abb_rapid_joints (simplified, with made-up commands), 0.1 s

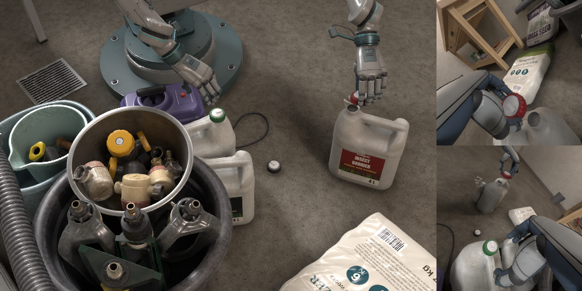R joints 155 13 18 109 17 -23 -42, 539 -63 348, 0 0 -100, 71 71 0, 63, tips 15 8 122, 21 87 123, 4 87 123, -13 87 119, -28 88 105. L joints 115 53 50 69 -41 -35 -16, 715 332 320, 21 -9 -97, -91 35 -23, 40, tips 15 -19 122, 22 -75 123, 4 -73 123, -12 -67 120, -27 -68 108. Torso joints 126. Camera 1561 -382 1410, -60 21 -77, 39 92 -5
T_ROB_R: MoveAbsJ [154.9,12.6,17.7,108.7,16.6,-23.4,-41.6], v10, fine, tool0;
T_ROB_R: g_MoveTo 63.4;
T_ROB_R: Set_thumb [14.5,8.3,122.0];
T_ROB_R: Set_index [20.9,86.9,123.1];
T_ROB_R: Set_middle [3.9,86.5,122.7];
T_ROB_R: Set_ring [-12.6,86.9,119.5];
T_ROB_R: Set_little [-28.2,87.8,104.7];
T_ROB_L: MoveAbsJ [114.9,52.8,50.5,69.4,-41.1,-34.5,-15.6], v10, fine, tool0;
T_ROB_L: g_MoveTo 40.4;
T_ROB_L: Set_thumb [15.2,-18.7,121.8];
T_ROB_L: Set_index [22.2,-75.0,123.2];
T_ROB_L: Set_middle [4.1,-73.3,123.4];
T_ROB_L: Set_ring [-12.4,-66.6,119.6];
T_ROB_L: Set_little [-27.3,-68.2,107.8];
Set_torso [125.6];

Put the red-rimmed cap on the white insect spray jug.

T_ROB_R: MoveAbsJ [154.9,12.5,17.7,108.7,16.6,-23.4,-41.6], v10, fine, tool0;
T_ROB_R: Set_thumb [14.7,9.0,122.1];
T_ROB_R: Set_index [20.8,86.9,122.8];
T_ROB_R: Set_ring [-12.6,87.1,119.5];
T_ROB_R: Set_little [-28.0,87.2,104.9];
T_ROB_L: MoveAbsJ [112.0,54.0,52.6,68.6,-39.5,-33.8,-20.8], v150, fine, tool0;
T_ROB_L: g_MoveTo 25.5;
T_ROB_L: Set_thumb [17.2,-45.8,113.7];
T_ROB_L: Set_index [20.5,-57.0,120.0];
T_ROB_L: Set_middle [4.2,-61.0,120.3];
T_ROB_L: Set_ring [-12.4,-66.9,119.6];
T_ROB_L: Set_little [-27.4,-68.8,107.6];
